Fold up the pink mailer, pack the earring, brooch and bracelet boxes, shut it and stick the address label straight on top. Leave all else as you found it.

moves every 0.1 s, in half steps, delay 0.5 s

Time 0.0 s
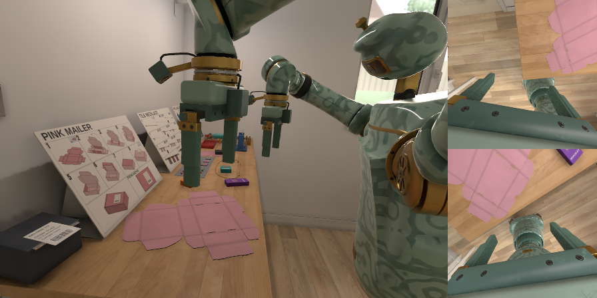C514 R537543416500600500541499591110e573492478 L498531334501600500542500591110e543470278

hold
B500497503
B502490512
L501498502 B504481525
B506471537
R501500502 B508462548
B510453559
B512446568
B514442573
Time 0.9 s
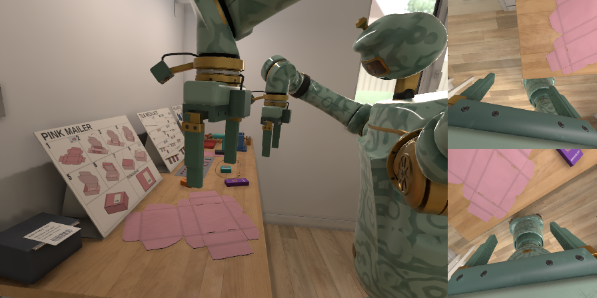C514 R537543416500600501539499592110e572492479 L499531333501600500540500592110e545470279

B516437580
B516436581
B515436581
B515437580
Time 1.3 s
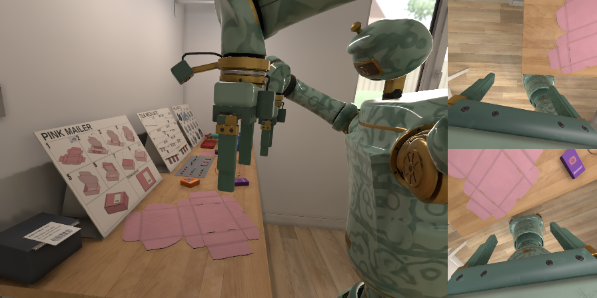C514 R534543419500600501525499597110e560492486 L509531332501600500526500596110e560470284

B514440575
L500500500 B513445568
B511451562
B509459552
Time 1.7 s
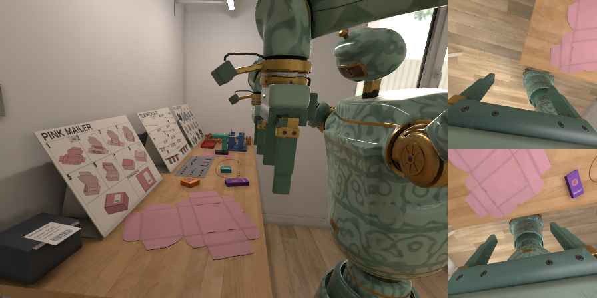C514 R529543423500600501505499600110e539492494 L521531332501600500507500600110e583470296

R502498499 B507468541
B505477529
B502487516
hold
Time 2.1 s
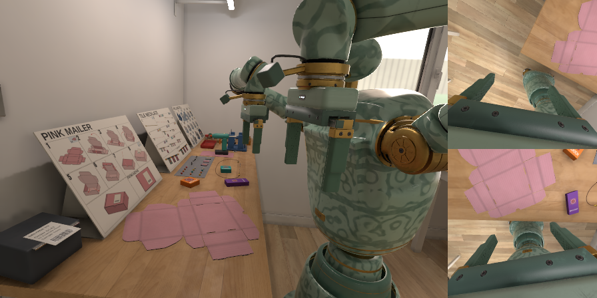C514 R523543425500600501484499599110e518492497 L535531335501600500485500599110e604470314

hold
hold
hold
hold
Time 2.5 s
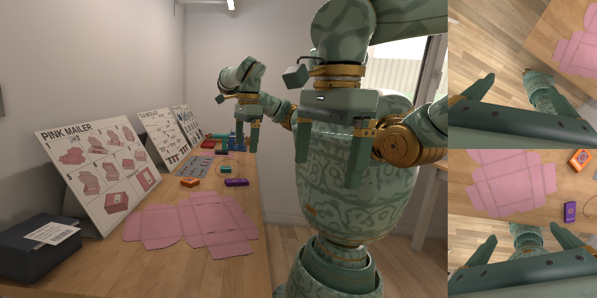C514 R519543426500600501471499596110e505492496 L543531338501600500472500596110e613470325

hold
hold
hold
R504500499499500498500
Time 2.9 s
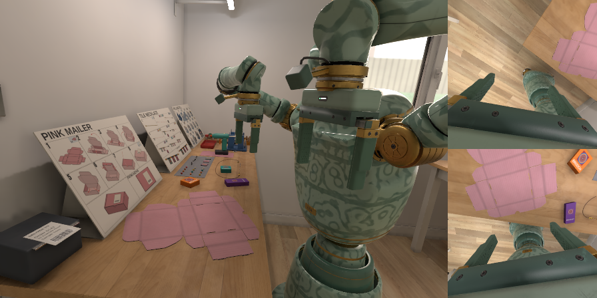C514 R519543426500600501470499596110e504492496 L543531338501600500472500596110e614470326

R512500495496502493500
R519502492494502487500e498504504
R525502490492504484500e498504507
R533500486489506481500e496508508
R542498481485508473500e494516508
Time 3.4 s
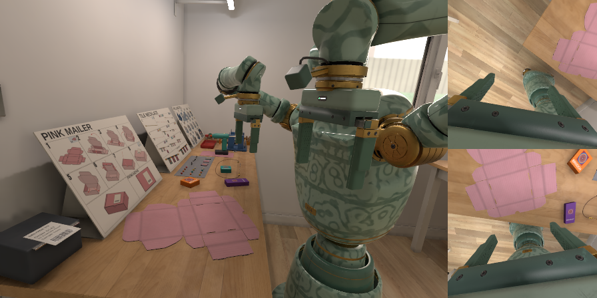C514 R519543426500600501471499596110e504492496 L543531338501600500472500596110e614470326

R548494476485510466500e491520508
R552488472482512460500e492518509
R558480467480516454500e492522512
R562470465481522448500e492524512
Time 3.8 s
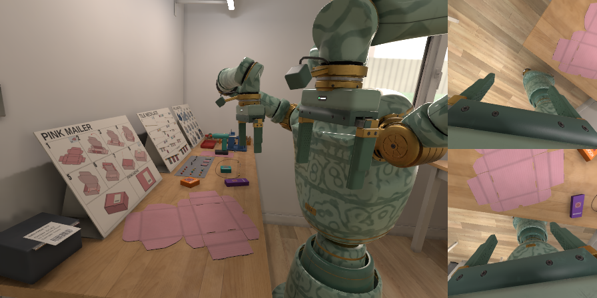C514 R523543424508600497472505596110e504493497 L543531338501600500472500596110e614470326

R561456460481526443500e490528513
R558442457480532436500e491528518
R547428453482536429500e491532520
R532412450485540422500e491536520
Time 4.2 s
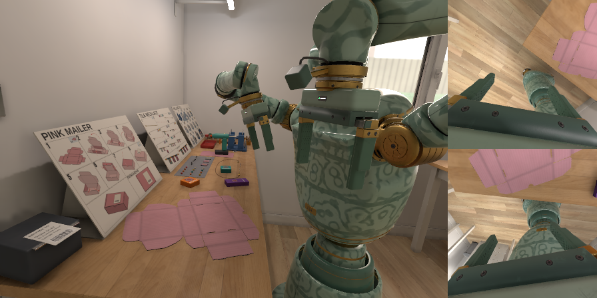C514 R534542418533593483484523596110e503496498 L543532338501600500472500596110e614470326

R513404450489544418500e492534522
R491400448494550411500e492538522
R463400450499552408500e494540524
R436404451502554402500e494544524
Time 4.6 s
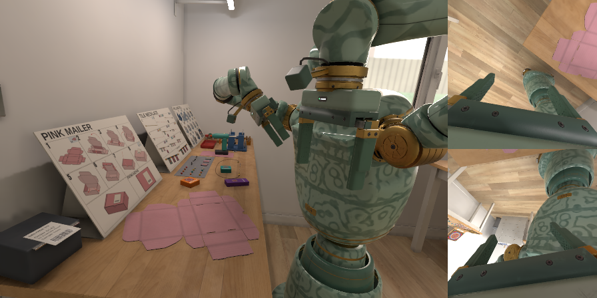C514 R546532410561569462517535592110e501501501 L543532338501600500472500596110e614471326

R409416456508556397500e496540527
R383440462514556395500e498540525
R365468469520556392500e499540527
R356500479523556393500
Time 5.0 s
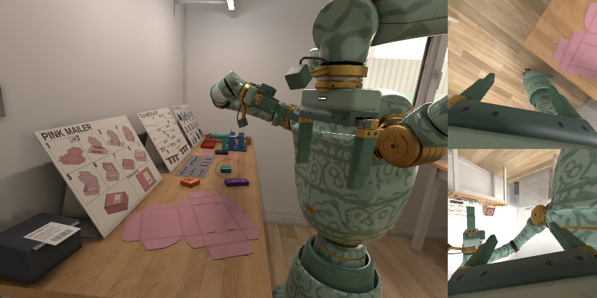C514 R547513399573526436562517577110e500507505 L543532338501600500472500596110e614470326

R353532492527554392500
R358564504531550394500
R372592515535548395500e504536523
R395616527538544398500e505540522
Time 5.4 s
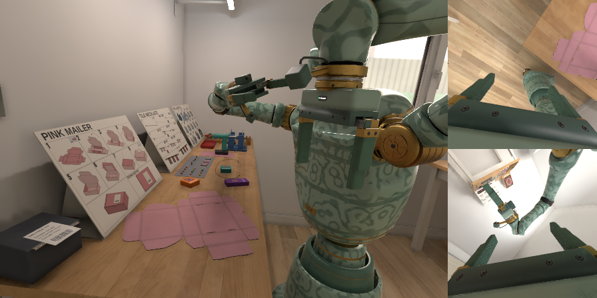C514 R527498390546488412578458546110e499514510 L543531338501600500472500596110e614470326

R418636539541542399500e506540523
R446642550541538406500e508532522
R472644557542534410500e508528522
R497638562543528417500e508524519
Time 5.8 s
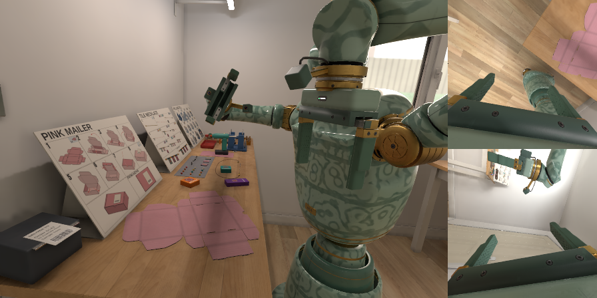C514 R501504389505488401542410513110e499522515 L543531338501600500472500596110e614470326

R517628567544524422500e507522518
R535614570544520427500e507520518
R547598570542516434500e507518515
R555582569540512441500e507514515
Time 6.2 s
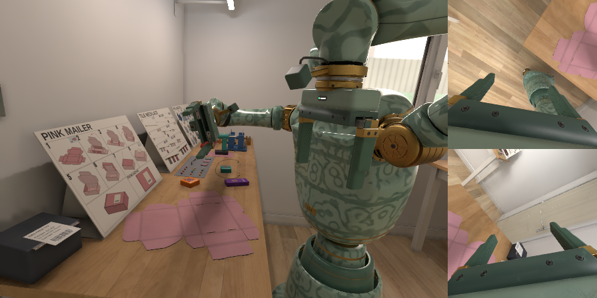C514 R483531396478523405472405484110e501529520 L543531338501600500472500596110e614470326

R556568565536508449500e507512512
R555554561533504455500e506512511
R554542556529502460500e506510511
R548530549526502465500e504510507
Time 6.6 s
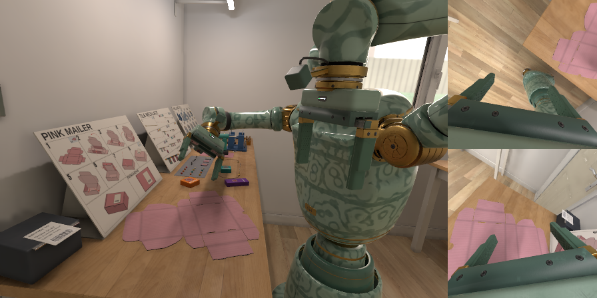C514 R487560412488564424419450470110e502535524 L543532338501600500472500596110e614470326

R542522541521500472500e504508505
R534516534518500478500e504506505
R527510527514498483500e503504503
R518506519509498490500e500502500
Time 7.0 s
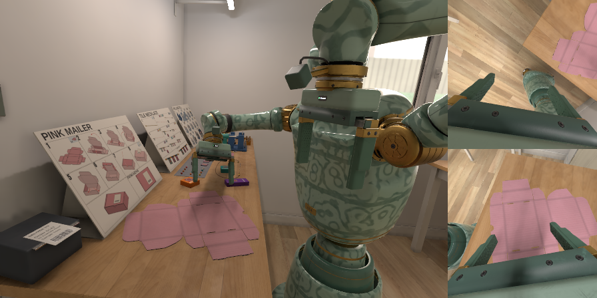C514 R499573425511581442406489467110e504538527 L543531338501600500472500596110e614470326

R510502509505498493500e500502500
hold
hold
hold
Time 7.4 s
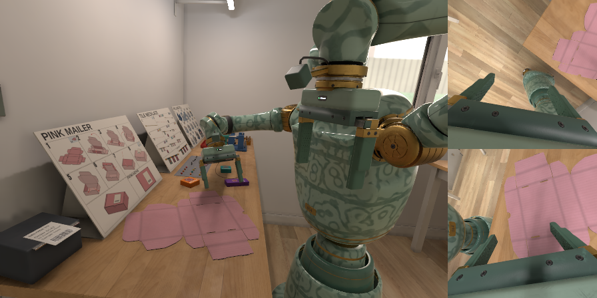C514 R506578433525585453406510468110e505540529 L543531338501600500472500596110e614470326

hold
L502500499
L505500493501498502500
L512504483503496503500
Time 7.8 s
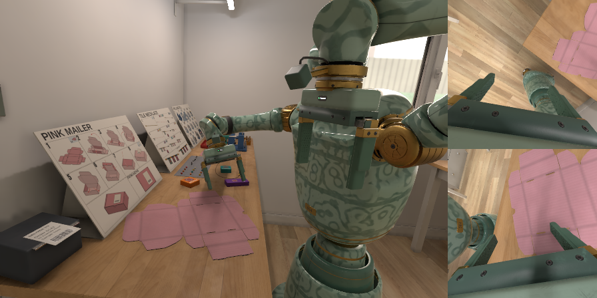C514 R508578435530585457407517468110e506540529 L543531338501600500472500596110e614470326

L518510472505496506500
L523516462508496506500e542534476
L527524457510494509500e547546472
L530534457513494510500e553562467
L530548464517498512500e552578462
L524562475520502512500e545592460
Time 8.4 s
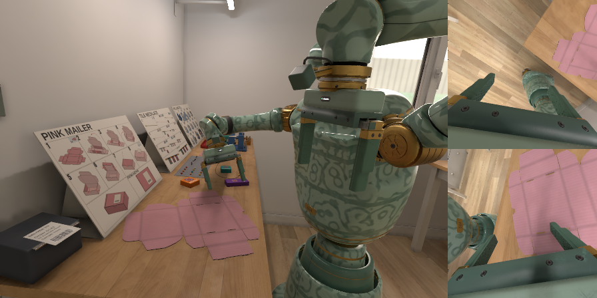C514 R508578435530585457407517468110e506540529 L544532337500600501471499596110e616472325

L514574491520508512500e531606459
L499584511521514513500e515618462
L484588537523522512500e493628464
L466586562521532513500e470632467
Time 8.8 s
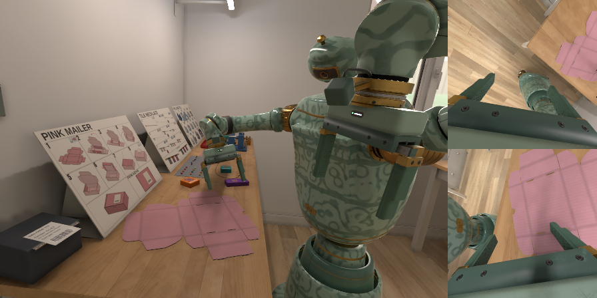C514 R508578435530585457407517468110e506540529 L549537329493599509468489594110e625482319

L452578586518540516500e443624475
L443568610514548517500e419614484
L440552628510554518500e397596495
L440538644504560520500e380578503
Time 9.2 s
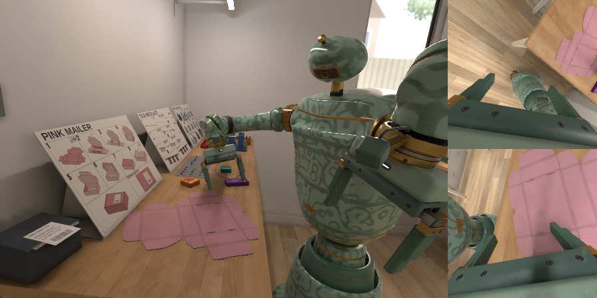C514 R509578435530585457407517468110e506540529 L552552327485596525475472593110e632504310

L448524647498562520500e372554512
L460514643492564522500e366528523
L472508635488564523500e368506532
L484506625482562522500e376490538
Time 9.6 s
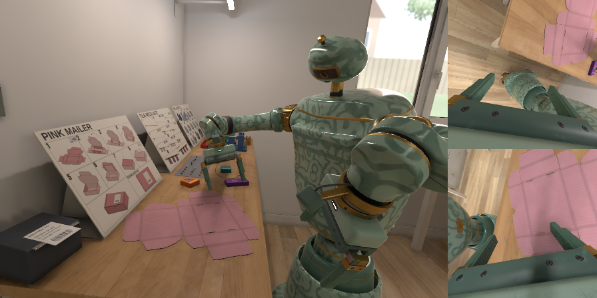C514 R508578435530585457407517468110e506540529 L544567340484590541499459591110e621529305

L493504610479560522500e384476545
L500504591477554522500e399466545
L506506570477546519500e416460543
L506506555479540515500e431460542
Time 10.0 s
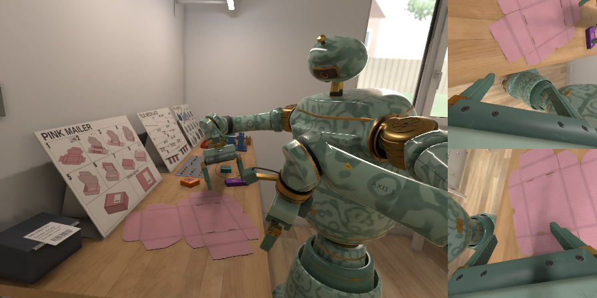C514 R508578435530585457407517468110e506540529 L532575374493588547549462578110e594542308

L508506540482534513500e445464538
L506506529485526510500e462470529
L504504517489518509500e475478520
L502502509494510505500
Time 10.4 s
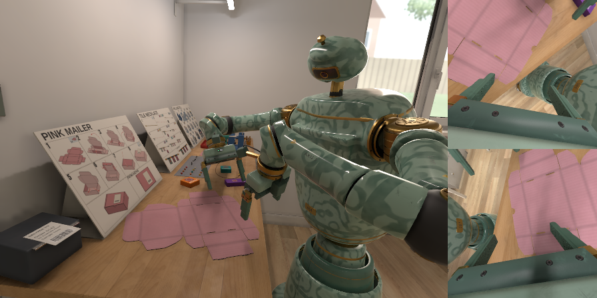C514 R508578435530585457407517468110e506540529 L530577397497594535583482553110e570538317

hold
hold
L503498500
hold
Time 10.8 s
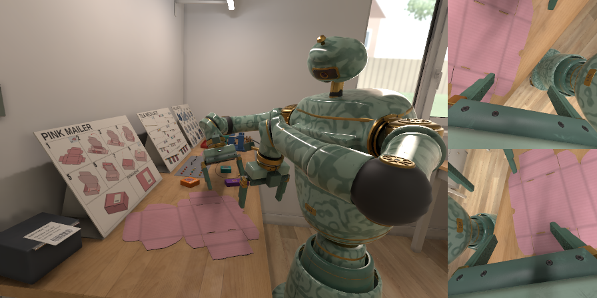C514 R508578435530585457407517468110e506540529 L531579406496597522595497532110e558530325

R495502491500500500460 L501502504497500500460
R471510459500500500460 L497518513493500498460
R447520427500500500460 L494534521486500496460
R435528409501498502460 L494544524482500494460
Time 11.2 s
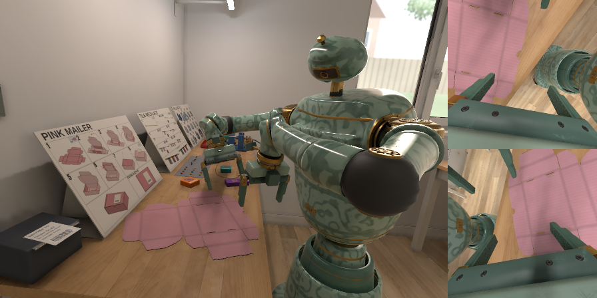C514 R508578435530585457407517468110e506540529 L531579407494598520596500528110e556529326

R438536413500498503460 L493544526481502495460
R459550441500500503470 L496542527481502495463
R479562471 L496538524483502496500
R492554491 L498522517490500498500
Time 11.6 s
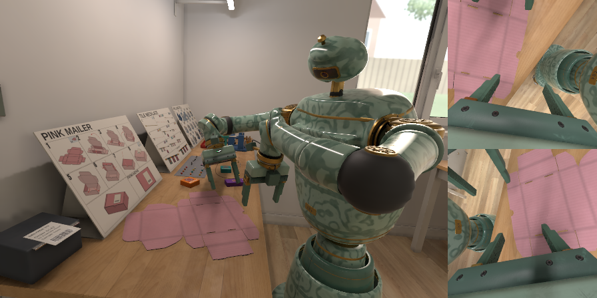C514 R506579432530585457407517468070e504541526 L531580408495598518596500528074e554529328

R499534498
R502516499
R501512502 L502500499
hold
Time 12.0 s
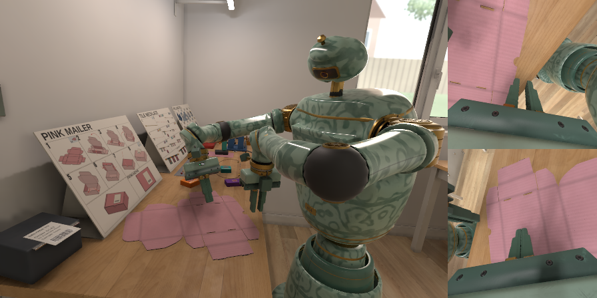C514 R494587416531585458407517466000e501545507 L530590413499600504596500527000e545530339

hold
L499514498500502500500
L497528497
L497522497
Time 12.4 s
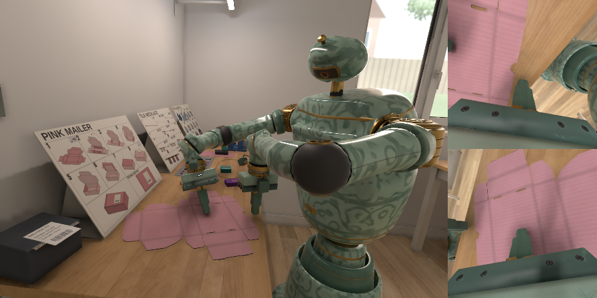C514 R493594414530585457407516467000e502549506 L530592415500600500596500527000e543530344

hold
hold
L488506495
L478502492
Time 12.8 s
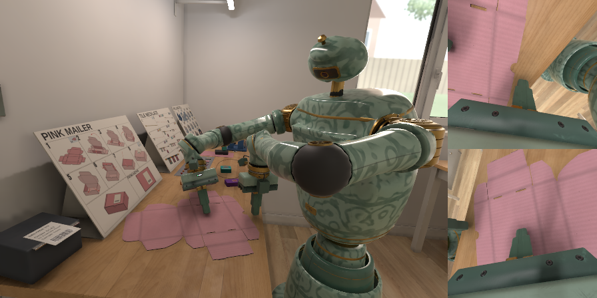C514 R493594414530585457407516467000e502549506 L529594415500600500596500527000e543531343

L478502492
hold
hold
L496496498
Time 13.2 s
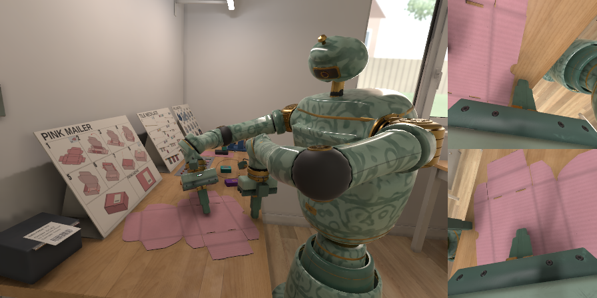C514 R493594414530585457407515467000e502549506 L529595415500600500597500526000e543532343

L497488500
L494478499
L490470498
L481464495
L478466495
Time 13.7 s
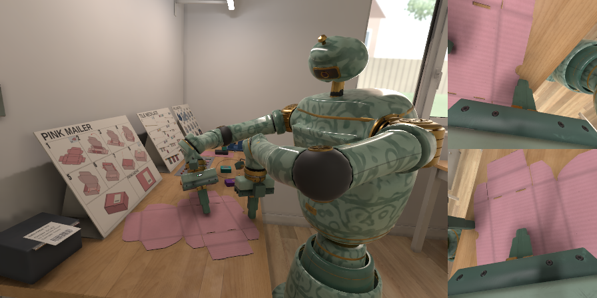C514 R493594414530585457407515467000e502549506 L527595414500600500597500526000e543532343

L493486498
L514512504
L522530508
L519538507e501534502
